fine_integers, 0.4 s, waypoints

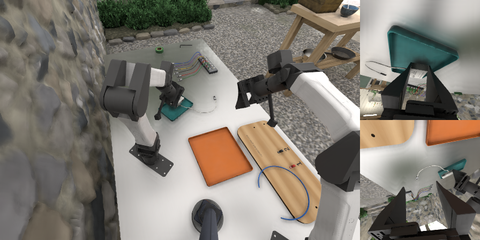R 430 70 137, 16 58 -79, -88 46 16, 75. L 337 385 24, 50 -1 -86, 0 100 -2, 39. Camera -99 42 637, 50 34 -80, 56 -83 0
42959,6977,13730,-12954,22651,6208,7459,33661,38510,2359,-121,26132,-231,3920

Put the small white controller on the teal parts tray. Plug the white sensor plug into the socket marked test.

42958,6975,13728,-12954,22652,6208,7459,34081,38693,1922,-19,25947,-126,2920
